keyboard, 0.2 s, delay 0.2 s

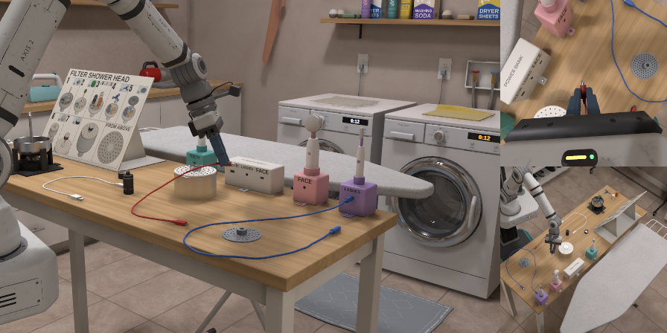R -57 320 1313, 37 93 -2, -6 0 -100, 10. Base. Camera 434, 0 25 97, 100 -2 0

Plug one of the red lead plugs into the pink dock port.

> d35 f8 s2 q12 x10
